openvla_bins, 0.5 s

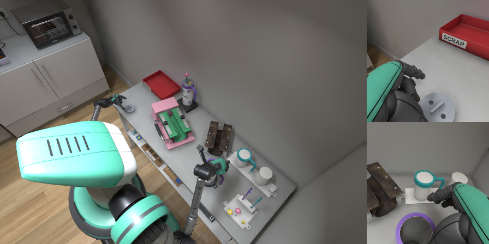R 156 212 1083, -12 19 97, 97 -21 16, 96, tips 15 -12 123, 21 102 126, 4 107 125, -13 107 122, -28 104 102. L -431 -133 1551, 57 41 71, 14 81 -57, 72, tips 15 12 123, 15 -105 124, 6 -43 75, -10 -40 66, -21 -39 59. Base. Camera 1265, 1 -59 -81

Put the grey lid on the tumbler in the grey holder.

128 128 128 128 128 128 255 128 128 128 128 128 128 128 128 128 128 128 128 128 128 128 127 134 146 128 143 149 160 128 123 129 128 134 129 128 128 127 127 128 127 128 128 129 128 128 128
